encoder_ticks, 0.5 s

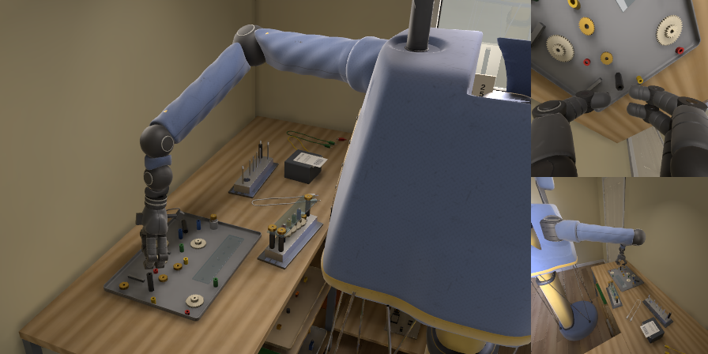R joints 86 28 -112 104 -55 -10 27, 713 -17 105, 8 20 -98, -72 69 9, 25, tips 0 -25 159, 15 23 160, -15 23 160. Torso joints 851. Base. Camera -69 1045 1127, 32 -80 -50, -93 -38 1
3025,2365,772,3227,1426,1929,2353,25,0,-25,159,15,23,160,-15,23,160,851,0,0,2048

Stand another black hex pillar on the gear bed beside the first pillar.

3062,2263,710,3161,1344,1991,2137,25,0,-25,159,15,22,160,-15,23,160,851,0,0,2048
